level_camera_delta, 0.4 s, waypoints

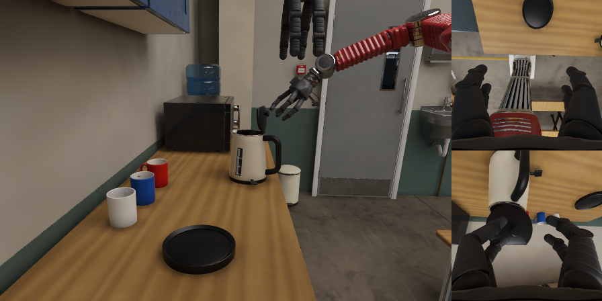R 203 154 1107, -70 71 -9, 12 0 -99, 64, tips 18 -40 147, 18 40 147, -18 40 147, -18 -40 147. L 134 -34 568, 0 100 0, 6 0 100, 126, tips 18 74 147, 18 -74 147, -18 -74 147, -18 74 147. Camera 438, 0 27 96, 100 -1 0

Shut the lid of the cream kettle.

R444502522500500500490t500504500i500496500m500496500r500502500 L499500500
